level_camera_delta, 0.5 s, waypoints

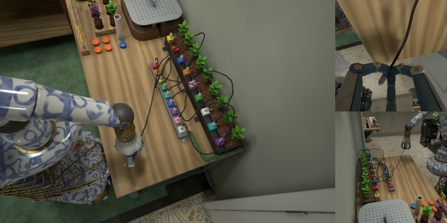R -56 787 177, 9 97 -21, 91 -17 -38, 1, tips 0 -13 132, 1 2 132, -8 5 131. Base. Camera 929, 9 90 42, 100 -9 0

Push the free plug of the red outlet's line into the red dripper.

R559418583482522471516t500520484i475484470m522487476 B500500500
